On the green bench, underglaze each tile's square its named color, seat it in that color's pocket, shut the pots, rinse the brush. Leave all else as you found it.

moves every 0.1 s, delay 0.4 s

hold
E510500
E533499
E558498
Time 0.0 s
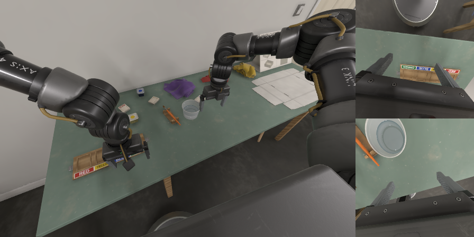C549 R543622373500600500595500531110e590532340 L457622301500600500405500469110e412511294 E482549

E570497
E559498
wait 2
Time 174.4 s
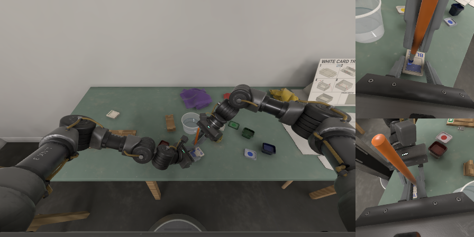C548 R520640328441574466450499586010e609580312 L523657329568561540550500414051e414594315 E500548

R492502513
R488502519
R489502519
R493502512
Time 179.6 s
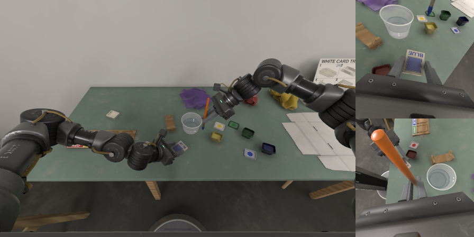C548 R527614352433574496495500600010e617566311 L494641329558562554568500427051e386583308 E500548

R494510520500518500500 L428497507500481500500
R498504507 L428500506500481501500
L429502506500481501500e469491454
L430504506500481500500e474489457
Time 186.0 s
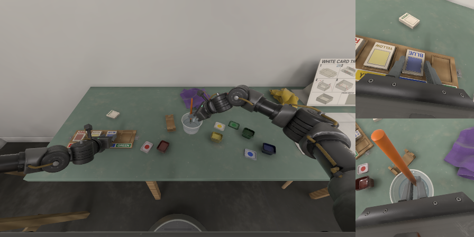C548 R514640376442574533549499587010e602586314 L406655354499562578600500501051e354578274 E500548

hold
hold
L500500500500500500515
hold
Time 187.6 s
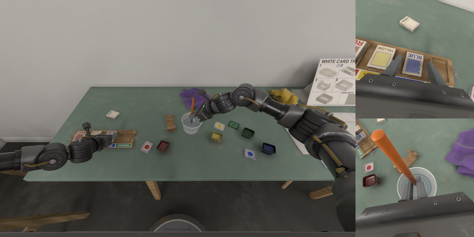C548 R517633373442574534550499587010e607581313 L406649354496562578600500505069e353575275 E500548

R507476498 L495496533501476500500e547541534
R524486495 L494497537501472500500e561547537
R542496493 L494498541500468500500e575544540
R556505491 L496498543499466500500e579530539
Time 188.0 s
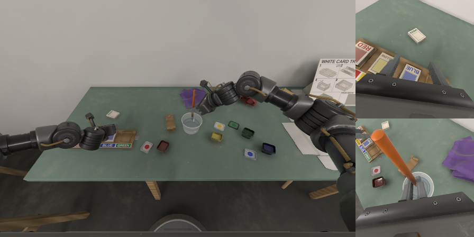C548 R518621373442574534550499587010e608574314 L404645366474562574594500533075e365580290 E500548

R562509489 L498500541499466500500e574511536
R562510488 L498501535499469501500e564491535
R561510487 L497499529500474501500e556477532
R561510488 L497498518500484500500e537481520
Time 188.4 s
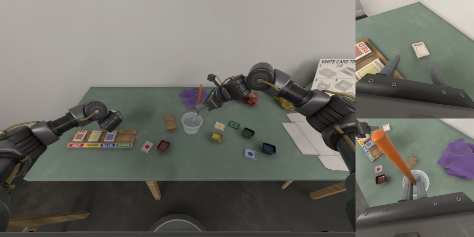C548 R530616371443574534550499587010e620572308 L402643382447561559574499567075e391595305 E500548

R562511488 L499498507500493500500e515492508
R563511488
R561510488
R561510489
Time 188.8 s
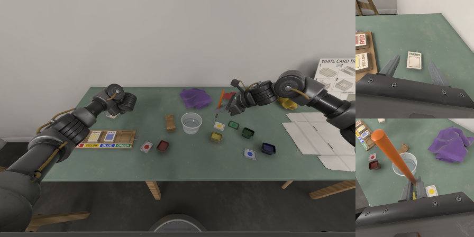C548 R555620366442574534550499587010e635572294 L401643396428562533542500591075e413589317 E500548

R559510490
R552509491
R539507493
R522503496
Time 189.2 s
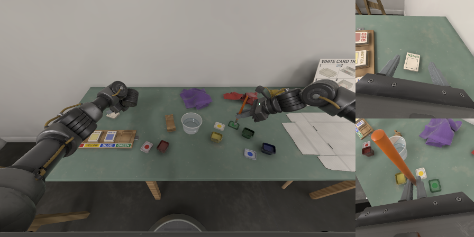C548 R580625362442574534550499587010e646570280 L401643397428562531539500592075e414589318 E500548

R508501498
hold
hold
hold
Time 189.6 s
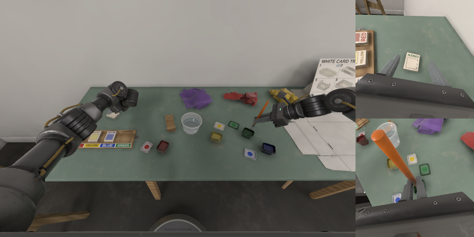C548 R599628358442574534550499587010e649568273 L400643397428562531539500592075e413589318 E500548

R493506503 L496512502
R488512506499500500500 L491524503
R488519506 L489529503
R494522503 L490525504501501500500
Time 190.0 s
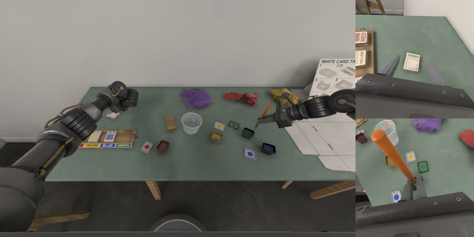C548 R600628358442574534550499587010e650568273 L401643396428562531539500592075e413589317 E500548

R499523500 L492520503
R500521499 L493514502
R500513500 L496508502
R500505500
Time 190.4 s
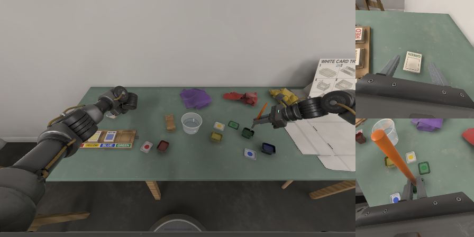C548 R596634360442575533550500587010e647572276 L397652397427562531539500592075e415591317 E500548

R500500500
hold
L500499499500500500460
L500500499500500500460
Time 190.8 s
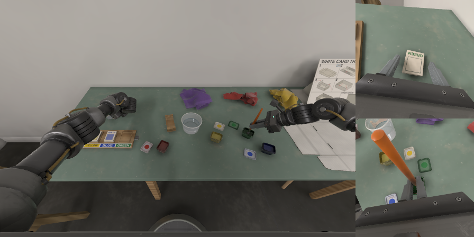C548 R596641360442575533550500587010e646574277 L395657399427561532540500592075e416591317 E500548

L500500500500500500460
L500500500500500500460
L500500500500500500490
L500500500500500500490
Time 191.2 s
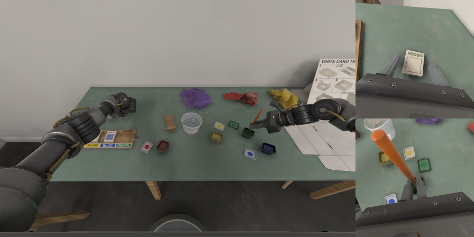C548 R596641360442575533550500587010e646574277 L395657399428561532540500592068e416591317 E500548

L500500500500500500490
hold
hold
hold
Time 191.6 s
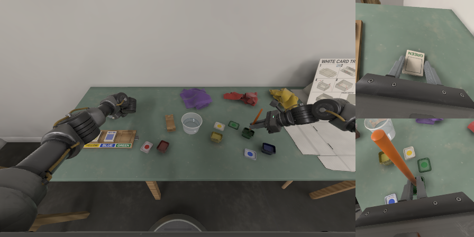C548 R596641360442575533550500587010e646574277 L395657399428561532540500592051e416591317 E500548

hold
hold
hold
hold
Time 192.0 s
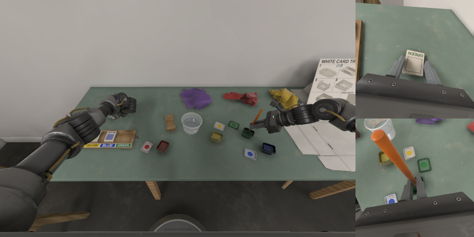C548 R596641360442575533550500587010e646574277 L395657399428561532540500592051e416591317 E500548

hold
hold
hold
R500487500 L500487499
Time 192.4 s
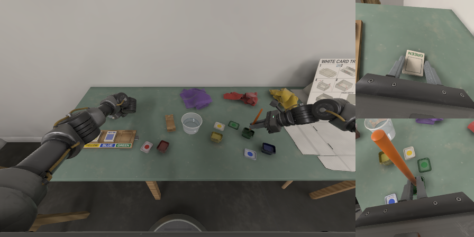C548 R596641360442575533550500587010e646574277 L395657399428561532540500592051e416591317 E500548

R499475500 L503475497500502500500
R497466499e505483498 L509470489500510500500e467497492
R492468496500498501500 L517475480500519500500
R476477491500495501500 L523481472500527500500
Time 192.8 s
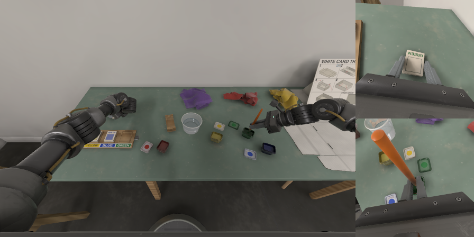C548 R596641360442575533550500587010e647574276 L395657399428561532540500592051e415591317 E500548

R459489486500492500500 L527487468500531500500
R445497482500490500500 L530491465500533501500
R439499479500489501500 L532493463499535501500
R436500477500488501500 L534495461499536501500
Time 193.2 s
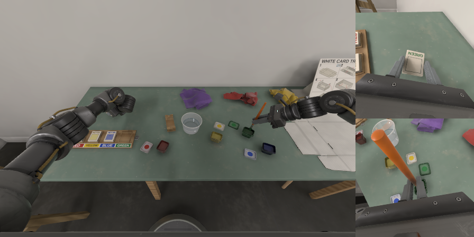C548 R594628359441574532548500588010e648568276 L400646394435561545556499583051e399593311 E500548

R437499477500488501500 L535497459499536500500
R437500478500488501500e482508524 L536499458498535499500
R439500479500489501500 L535500458498535499500
R439500479500489500500 L535501458499535499500e467482468
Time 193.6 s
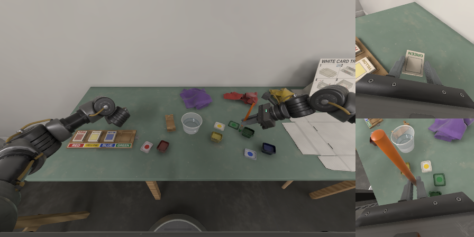C548 R572627351437574524536500593010e644572281 L412642380461560570587500549051e379590299 E500548

R439500478500488500500 L535501458500536499500e473491468
R438500478500488500500 L535501457501536499500e479496471
R437500478500488501500 L535503456501536500500
R437499478500488501500 L535505454501536500500
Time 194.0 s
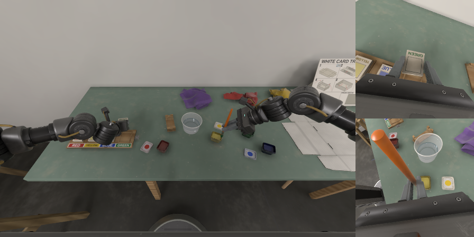C548 R547626343433573514520500598010e636575292 L427642363497562578600501503051e362579288 E500548

R438500478500489501500 L535508454500536499500
R438500478500489501500 L534509454500536499500
R438499478500489501500 L534510453500536500500
R438499478500488500500 L533512451500536500500
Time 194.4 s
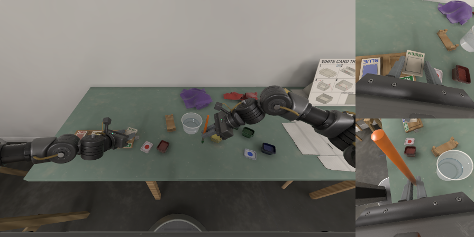C548 R521627334432573502503500600010e620580305 L441643346535562571589501455051e356578278 E500548

R439500478500488500500e442500523 L531513451499536500500e507501512
R446500480500490500500 L523517462499528500500e509503514
R457500485500493501500 L515521477500518500500
R469507489500496501500 L508522489500508500500
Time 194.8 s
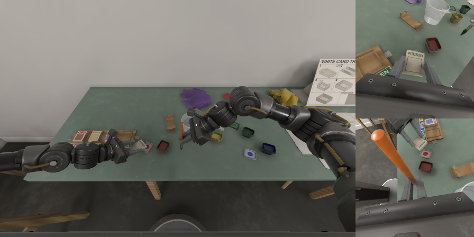C548 R496627325432572491487500599010e599583316 L454647327564562546558501418051e355579277 E500548

R476516492 L503518495500503500500
R479521493 L500510499
R479522494
R486516496
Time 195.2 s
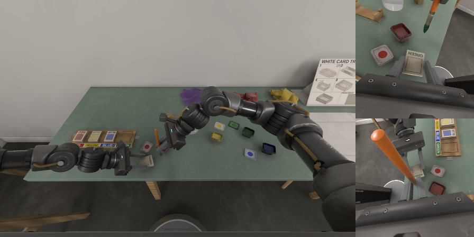C548 R475627317433572482475501597010e581583321 L463654314576562522527501404051e359581281 E500548

R494507499
hold
hold
hold
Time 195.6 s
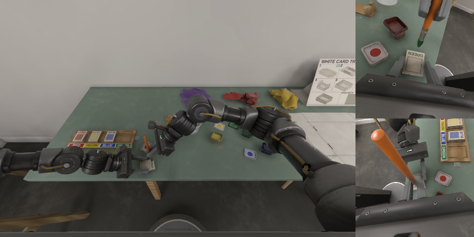C548 R466635314433572481474501597010e573589320 L463657314576561521526501403051e359583281 E500548

hold
hold
hold
hold
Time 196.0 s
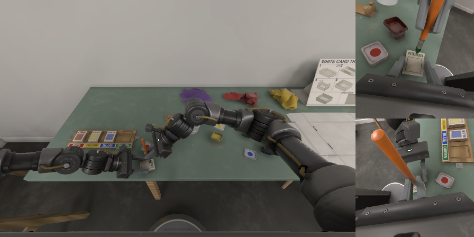C548 R466636314433572482474500597010e573590320 L463657314576561521526501403051e359583281 E500548

hold
hold
hold
hold
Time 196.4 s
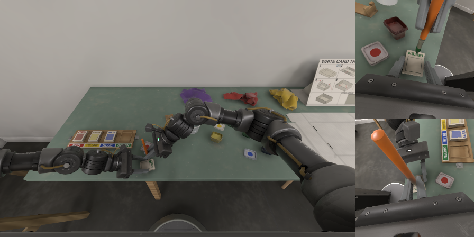C548 R466636314433572482474500597010e573589320 L463657314576561521526501403051e359583281 E500548

hold
hold
hold
hold
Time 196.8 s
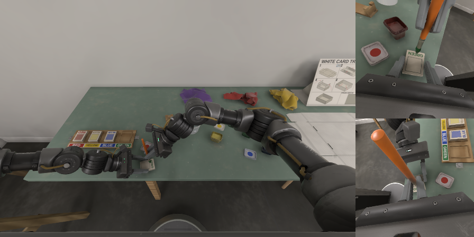C548 R466636314433572482474500597010e573589320 L463657314576561521526501403051e359583281 E500548

hold
hold
hold
hold
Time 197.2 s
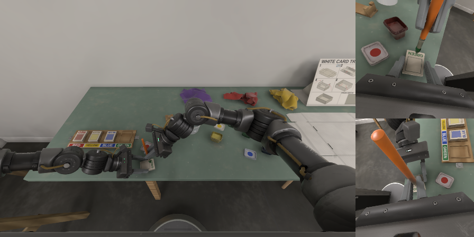C548 R466636314433572482474500597010e573589320 L463657314576561521526501403051e359583281 E500548

R498501500
R488504501500499501500
R477507502
R473508502
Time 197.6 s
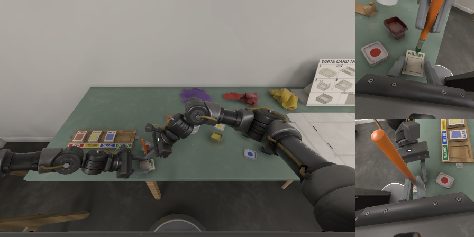C548 R466636314433572482474500597010e573589320 L463657314576561521526501403051e359583281 E500548

R477507503
R487507503
R496506501
R502504493
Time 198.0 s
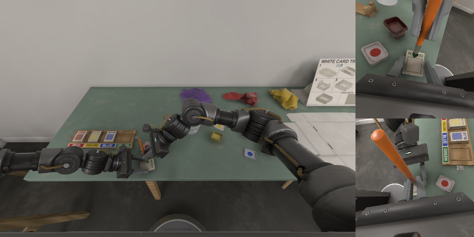C548 R460638315433571481473500596010e566591320 L463657314576561521526501403051e359583281 E500548

R505503485
R506503479500500500500
R506503478
R505503485
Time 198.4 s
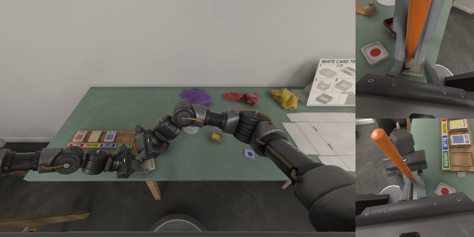C548 R455640316432571481473500596010e563592320 L463657314576561521526501403051e359583281 E500548

R502503494
R499503505
R496503514
R495503522
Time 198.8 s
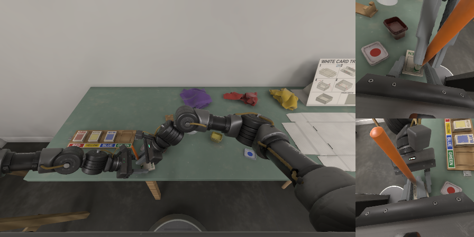C548 R457640309432571483474498596010e566595318 L463657314576561521526501403051e359583281 E500548

R495502522
R497502515
R499502505
R502502494
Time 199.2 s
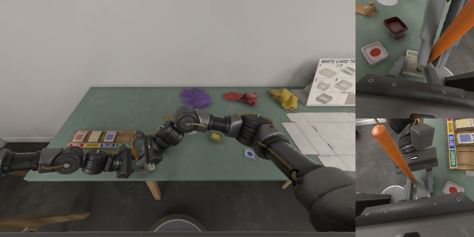C548 R456640311432571481473500596010e564593319 L463657314576561521526501403051e359583281 E500548

R505502485e506503499
R506502479
R507502479
R508502488
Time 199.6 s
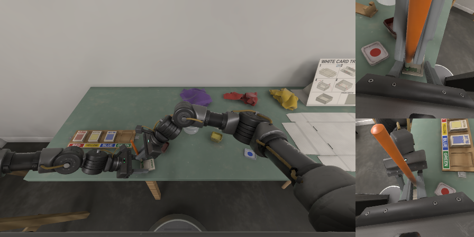C548 R455640316432571482473500596010e563592319 L463657314576561521526501403051e359583281 E500548

R509502498
R507502501
hold
hold
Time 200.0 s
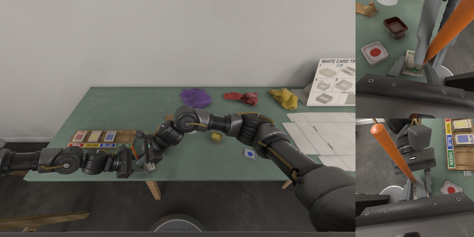C548 R457640309432571482474499596010e566594319 L463657314576561521526501403051e359583281 E500548

hold
hold
hold
R500503508
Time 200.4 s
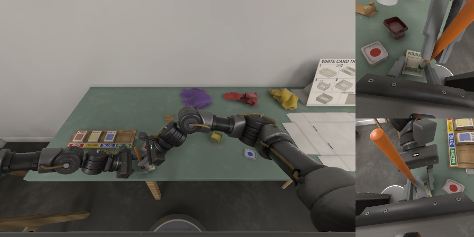C548 R459640309432571482473499596010e568594318 L463657314576561521526501403051e359583281 E500548

R498503515
R496503521
R495503521
R496503515
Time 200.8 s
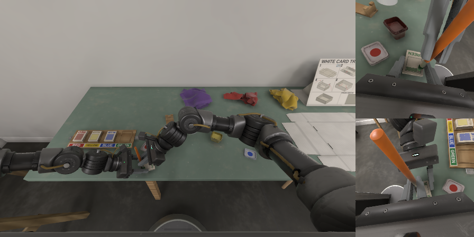C548 R459640309432571482473499596010e567594319 L463657314576561521526501403051e359583281 E500548

R499503506
R503503495
R505503486
R507503479
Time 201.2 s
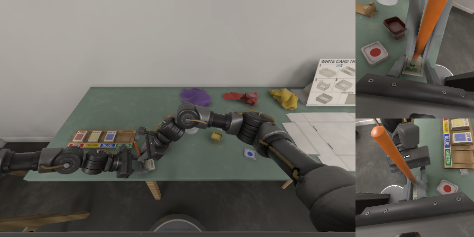C548 R457640316432571481473500596010e565592320 L463657314576561521526501403051e359583281 E500548

R506503478
R505503485
R502503495
R499503506
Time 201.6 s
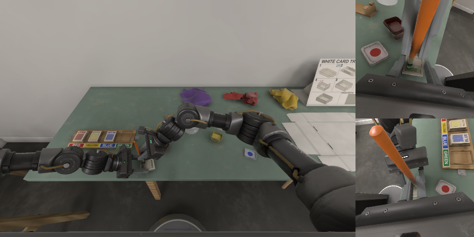C548 R458640313432571482474499596010e567593319 L463657314576561521526501403051e359583281 E500548

R496503515
R495503522
R495503522
R501502515
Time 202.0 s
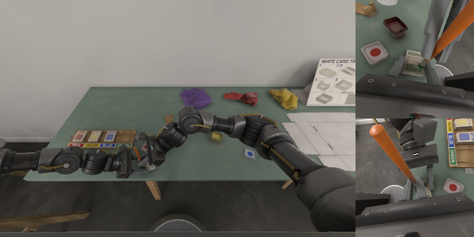C548 R459640309432571482473499596010e567594318 L463657314576561521526501403051e359583281 E500548

R507502506
R509503495
R508503486
R507503480e507503498
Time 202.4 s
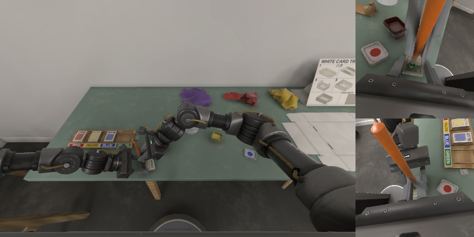C548 R457640316432571481473500596010e565592320 L463657314576561521526501403051e359583281 E500548

R506503480
R505503486
R502503494
R499503506
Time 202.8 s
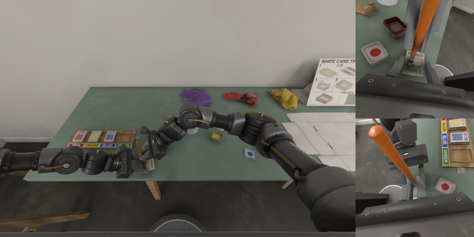C548 R460640313432571482474499596010e569594319 L463657314576561521526501403051e359583281 E500548

R496503514
R495503522
R495502522
R497502516
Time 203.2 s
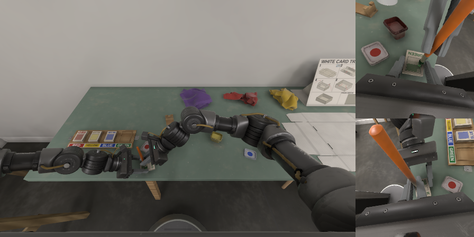C548 R461640309432571482473499596010e569594319 L463657314576561521526501403051e359583281 E500548

R499502505
R502502494
R505502485
R507502479
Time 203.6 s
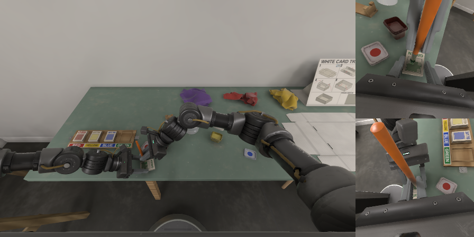C548 R459640316432571481473500596010e567592320 L463657314576561521526501403051e359583281 E500548

R507503479
R508502488
R508502498
R505503508
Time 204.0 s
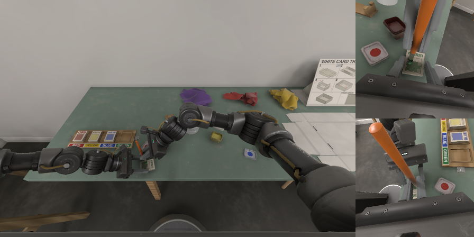C548 R460640313432571482474499596010e569594319 L463657314576561521526501403051e359583281 E500548

R500503515
R496503521
R495502522
R497502516
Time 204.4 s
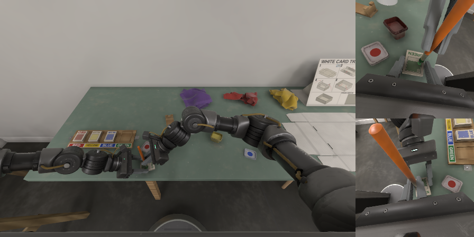C548 R463640310432571481473499596010e571594318 L463657314576561521526501403051e359583281 E500548

R499502506
R502502494
R504502485
R506502478
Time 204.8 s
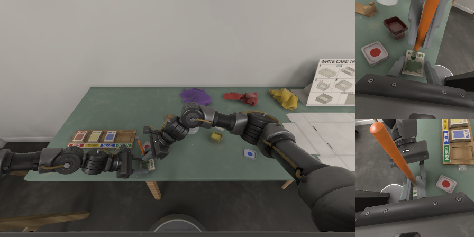C548 R461641317432571481473500596010e569592320 L463657314576561521526501403051e359583281 E500548

R506502479
R504502486
R502502495
R498502506
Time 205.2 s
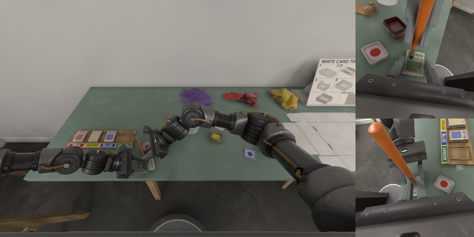C548 R462641314432571482474499596010e571594318 L463657314576561521526501403051e359583281 E500548

R496502515e494492504
R494502522
R495502522
R497502515
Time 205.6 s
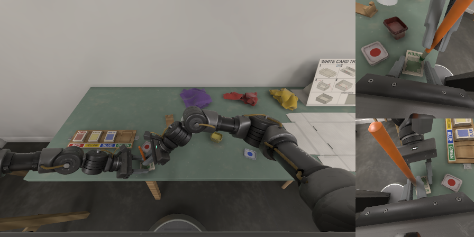C548 R463641310432571482473499596010e571595318 L463657314576561521526501403051e359583281 E500548

R499501506
R500496500
R502491497
R509487493
